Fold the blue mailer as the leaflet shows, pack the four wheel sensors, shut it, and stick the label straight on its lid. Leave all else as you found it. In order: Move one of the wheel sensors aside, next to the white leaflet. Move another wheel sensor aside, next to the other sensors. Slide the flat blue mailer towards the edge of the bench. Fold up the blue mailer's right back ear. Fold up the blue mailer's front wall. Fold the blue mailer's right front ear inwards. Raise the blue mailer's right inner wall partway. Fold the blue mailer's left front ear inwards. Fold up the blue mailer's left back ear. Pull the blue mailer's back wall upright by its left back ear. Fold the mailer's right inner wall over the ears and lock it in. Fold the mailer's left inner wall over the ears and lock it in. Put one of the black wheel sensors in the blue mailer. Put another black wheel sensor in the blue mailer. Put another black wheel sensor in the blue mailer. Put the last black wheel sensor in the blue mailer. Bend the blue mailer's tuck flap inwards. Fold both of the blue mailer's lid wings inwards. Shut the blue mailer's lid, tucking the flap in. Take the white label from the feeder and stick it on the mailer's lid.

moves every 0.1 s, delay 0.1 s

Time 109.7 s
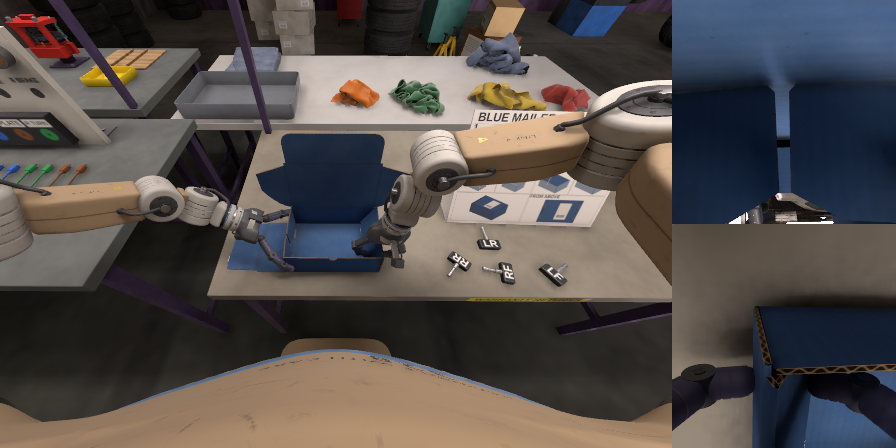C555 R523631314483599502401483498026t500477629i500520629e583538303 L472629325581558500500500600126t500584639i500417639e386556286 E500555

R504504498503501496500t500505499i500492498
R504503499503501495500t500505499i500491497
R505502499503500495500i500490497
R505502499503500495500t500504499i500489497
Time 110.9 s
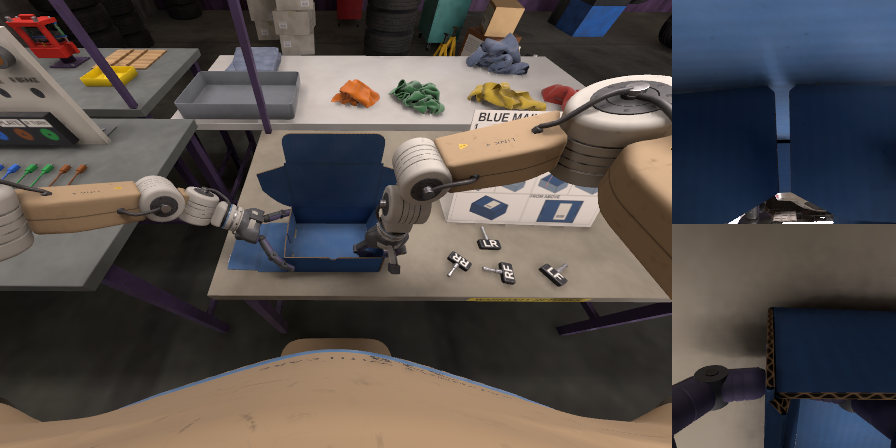C555 R525632314494599509400494498016t500483627i500516628e577537304 L473629325581558500500500600126t500584639i500417639e387556286 E500555

Rt500506497i500484492
Lt500485506i500525509
Ri500483492 L502498499t500493503i500512505
Rt500507497i500482491 L504498499t500501500i500500501
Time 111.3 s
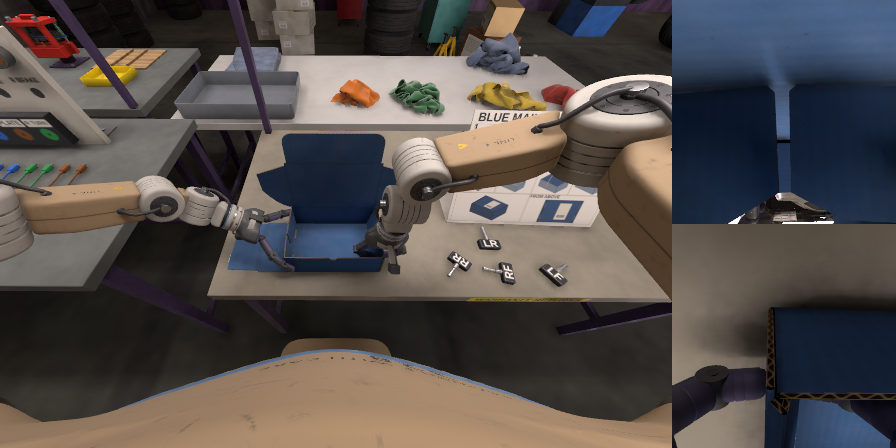C556 R526632314494599509400495498015t500484627i500516628e576537304 L473629325581558500500500600126t500584639i500417639e387556286 E500555

Rt500510496i500479490 Lt500503498i500498498
Rt500511495i500479489 L499498500t500504497i500496498
Rt500512495i500479488 L491496500t500513489i500487492
Rt500513495i500479487 L483494499t500514489i500483490
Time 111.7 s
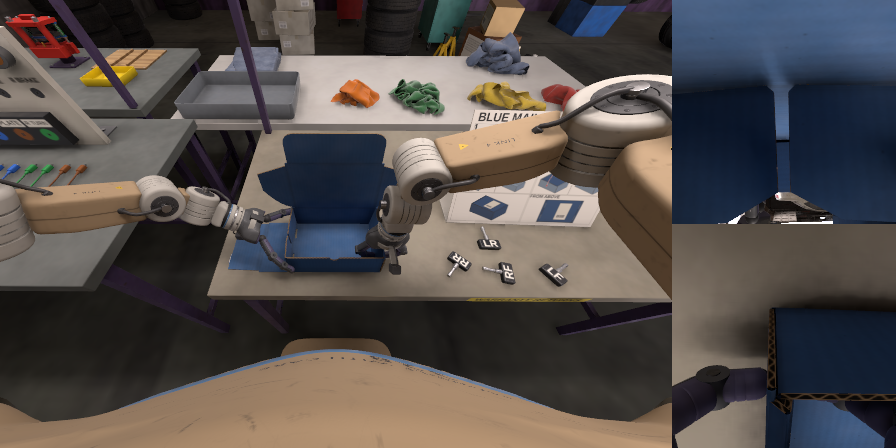C556 R526632314495599509400495498012t500484627i500513629e576537304 L472629325581558500500500600126t500589636i500412637e387556286 E500555

Ri500479487 L475493498500500501500t500510492i500488493
L470491499
L476492499500500500500
L489495499
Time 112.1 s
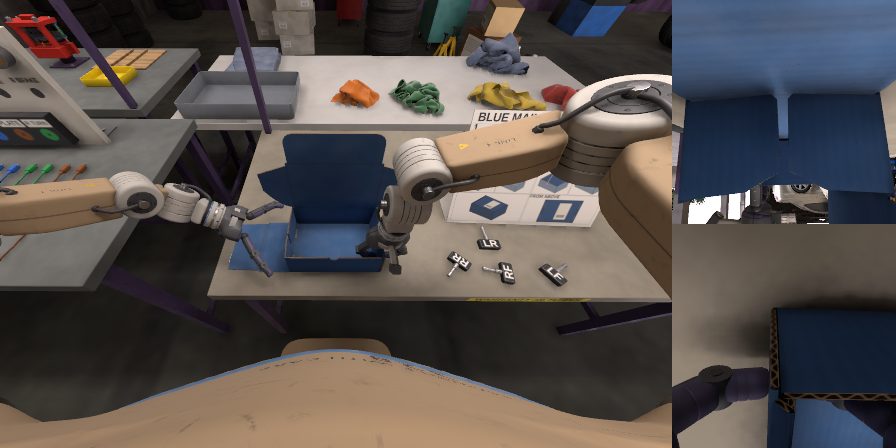C555 R526632314495599509400495498011t500485628i500513630e576537304 L461626325581559501499500600126t500601626i500397628e381553282 E500555

Ri500478485 L498498499
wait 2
Lt500499502i500502502
Lt500492507i500509507
Lt500483514i500519513
